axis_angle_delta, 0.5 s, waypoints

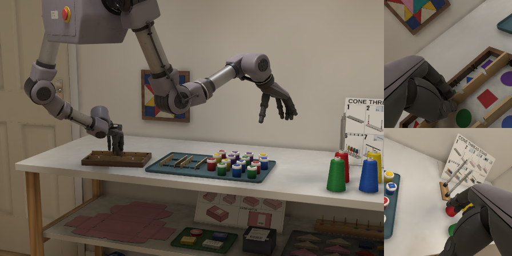R 576 -267 262, 0 0 -100, 100 0 0, 96, tips 15 -12 123, 26 105 124, 5 106 125, -16 106 122, -40 102 103. L 348 430 36, 12 6 -99, -81 -57 -13, 0, tips 16 -41 124, 21 -54 126, 5 -53 125, -11 -51 121, -29 -50 110. Base. Camera -794 -1573 610, 60 78 -20, 79 -61 0

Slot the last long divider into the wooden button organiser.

right position: 0.0 0.0 0.0
left position: 0.0 0.0 -1.1; gripper: 0.0; thumb: 0.4 -3.3 -1.7; index: -0.2 2.4 -1.2; middle: 0.0 0.7 -0.4; ring: 0.0 0.6 -0.3; little: 0.0 0.0 0.0
base: 0.0 0.0 -0.1
